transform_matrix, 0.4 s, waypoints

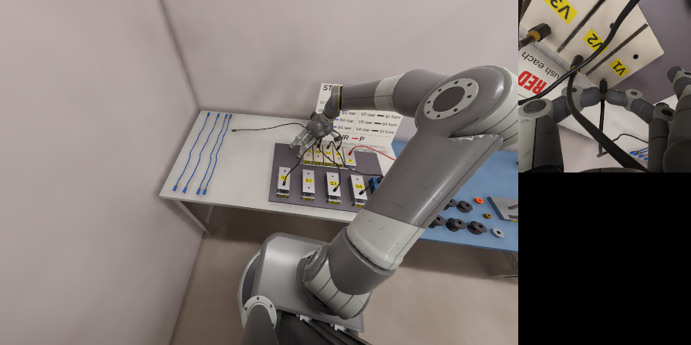R 646 56 903, 12 17 -98, -77 64 2, 4, tips 0 -17 160, 30 95 176, 0 11 161, -30 95 176. Base. Head 13 57. Camera 8 172 1546, 53 12 -84, 22 -98 0
matrix: -0.633 -0.765 0.121 0.646 -0.745 0.644 0.174 0.056 -0.211 0.020 -0.977 0.903; gripper: 0.004; thumb: 0.000 -0.017 0.160; index: 0.030 0.095 0.176; middle: 0.000 0.011 0.161; ring: -0.030 0.095 0.176
base: 0.000 0.000 0.000
head: 0.220 0.997

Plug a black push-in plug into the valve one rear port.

matrix: -0.636 -0.765 0.106 0.644 -0.750 0.644 0.149 0.055 -0.182 0.015 -0.983 0.893; gripper: 0.000; thumb: 0.000 0.004 0.146; index: 0.030 0.094 0.176; middle: 0.000 -0.019 0.139; ring: -0.030 0.094 0.177
